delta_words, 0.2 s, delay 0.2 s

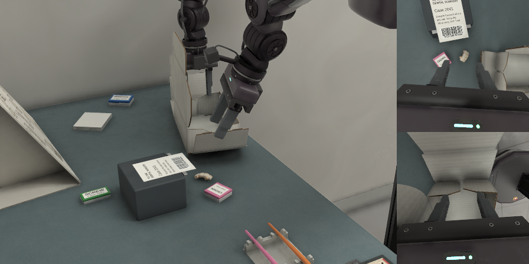R -19 537 1313, 2 100 -8, 97 -1 23, 53. L 28 468 962, -44 90 6, -12 -13 98, 50. Base. Camera 614, -1 45 89, 100 3 0

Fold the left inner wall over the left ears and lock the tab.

R left 1 down 9 tipaway 0 close 1 L left 5 down 33 tipaway 0 B500500500
